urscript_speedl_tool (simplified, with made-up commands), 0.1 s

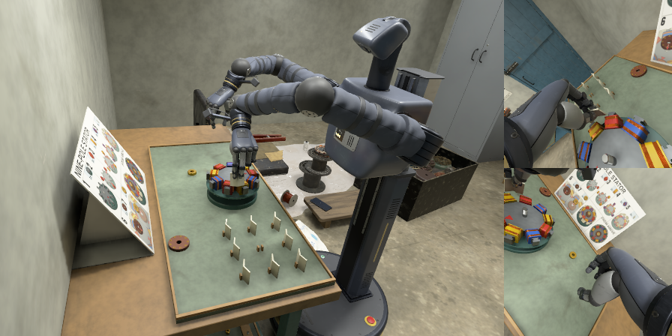R -84 453 1139, 0 100 -1, -73 0 -68, 20, tips 15 22 124, 15 72 126, 6 44 74, -10 40 66, -21 39 59. L -1 486 834, 4 96 -27, -15 28 95, 0, tips 15 -40 124, 23 -51 126, 6 -52 125, -10 -42 56, -22 -42 51. Base. Camera 628, 4 48 87, 100 -9 0

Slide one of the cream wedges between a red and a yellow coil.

right: speedl(in_tool([0.000, 0.000, 0.000, 0.00, 0.00, 0.00]), a=5)
right: rq_move(203)
right: set_thumb([0.000, 0.000, 0.000])
right: set_index([0.000, 0.000, 0.000])
right: set_middle([0.000, 0.000, 0.000])
right: set_ring([0.000, 0.000, 0.000])
right: set_little([0.000, 0.000, 0.000])
left: speedl(in_tool([0.011, 0.004, 0.021, -0.03, 0.12, -0.03]), a=5)
left: rq_move(255)
left: set_thumb([0.000, 0.000, 0.000])
left: set_index([0.000, 0.000, 0.000])
left: set_middle([0.000, 0.000, 0.000])
left: set_ring([0.000, 0.000, 0.000])
left: set_little([0.000, 0.000, 0.000])
set_base([0.000, 0.000, 0.00])
